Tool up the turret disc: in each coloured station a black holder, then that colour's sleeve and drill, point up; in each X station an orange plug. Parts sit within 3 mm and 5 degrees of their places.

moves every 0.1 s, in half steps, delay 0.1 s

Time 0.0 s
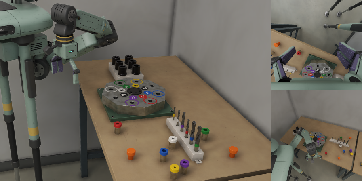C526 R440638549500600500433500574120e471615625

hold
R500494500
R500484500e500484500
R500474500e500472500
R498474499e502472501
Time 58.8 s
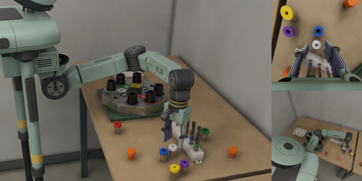C526 R544677511500600500427500568050e507631592

R500514500
R500528500500500500460
R501528498500500500460
R501516498500500500460
hold
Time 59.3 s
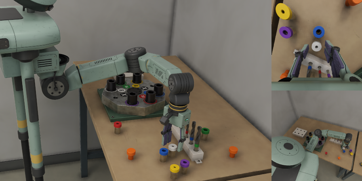C526 R544681511500600500427500568050e508633593

hold
R500500500500500500460
R500500500500500500460
hold
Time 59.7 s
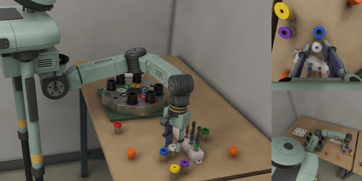C526 R544682511500600500427500568033e508633593

hold
R492468514500496500500
R481440531500490500500
R463434560498482499500
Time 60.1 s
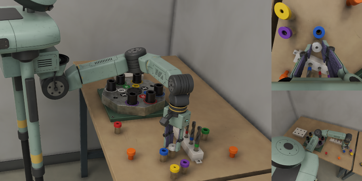C526 R544681512500600500426500568031e507632594

R450452583499476502500
R442460599499472502500
R440464598500472503500
R437462598502472501500
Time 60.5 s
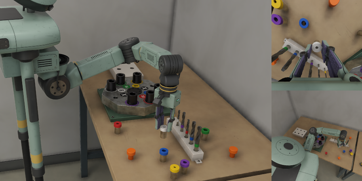C526 R534669527501600499417501556031e500626609

R439462597502472501500
R439462600502470501500
R442464599500472503500
R441464597500472503500
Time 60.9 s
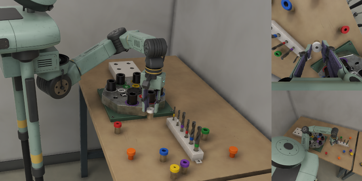C526 R522662547501600500407501537031e485622628

R439464600502472501500
R438462601502470501500
R439464600500470503500
R440470598500472503500e388496554
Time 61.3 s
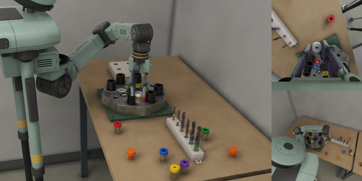C526 R508654570501600500401501516031e462621646

R441480601502472501500e373490548
R440490598500472500500e371498541
R440498598500472500500e361496530
R439504600500472500500e359502521
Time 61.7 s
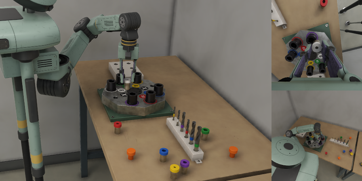C526 R495650590501600499400501496031e435621655

R441508597502472501500e359496504
R445510589500474503500e376506499
R452512577500478503500e393502490
R467512555500484500500e421492484
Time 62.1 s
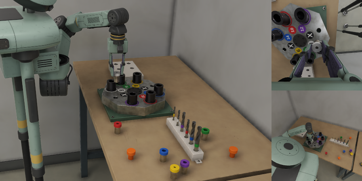C526 R484652609500600499403500477031e409622655

R480510535502490501500e446492488
R490504515e479496494
R498502506500498500500
hold
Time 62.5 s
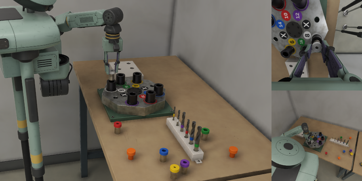C526 R480654615500600500404500471031e402621653

hold
R501502498
R501506498
R501512498
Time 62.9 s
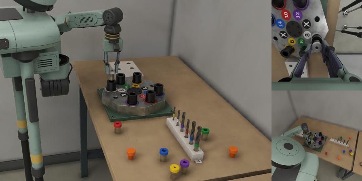C526 R480655615500600500405500470031e402621653

R500516500
R500524500
R500532500
R500536500
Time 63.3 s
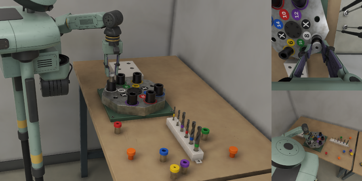C526 R480659615500600500404500470031e402624654

R500532500
R500520500
hold
hold
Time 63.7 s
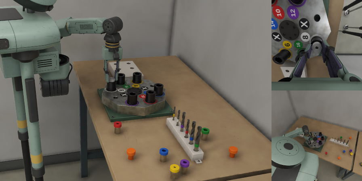C526 R480664615500600500404500470031e401626655

R500502500500500500510
R500502500500500500509
hold
hold
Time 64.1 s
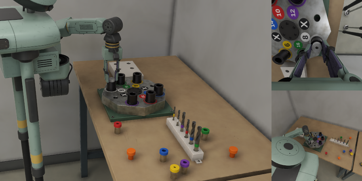C526 R480665615500600499404500470038e401626655

hold
hold
R502482497500500500505
R502452491
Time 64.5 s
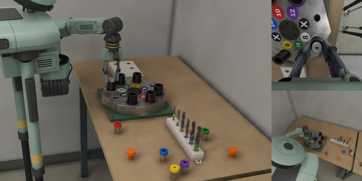C526 R480663615500600499405500470040e402625654

R505444471500500500510
R509464441
R514490412e547448486
R518510394e562448486
